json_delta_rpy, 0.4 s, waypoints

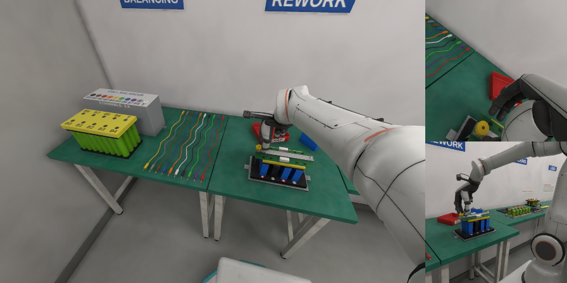R 569 78 152, -1 0 -100, 100 -1 -1, 41, tips 23 33 177, 33 96 178, 9 96 178, -14 57 94, -30 55 84. Base. Camera 22 175 626, 72 16 -67, 22 -98 0

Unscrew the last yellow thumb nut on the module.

{"arm": {"position": {"x": -27.1, "y": 32.8, "z": -1.1}, "rotation": {"roll": -0.1, "pitch": -0.3, "yaw": 0.1}, "grip": 0.27, "thumb": {"thumb_x": -1.7, "thumb_y": 3.7, "thumb_z": -0.4}, "index": {"index_x": 0.1, "index_y": -0.2, "index_z": 0.5}, "middle": {"middle_x": 0.5, "middle_y": 0.6, "middle_z": 0.0}, "little": {"little_x": 0.2, "little_y": 0.0, "little_z": -0.2}}, "base": {"forward": 0.2, "left": -0.2, "turn_left": 0.0}}
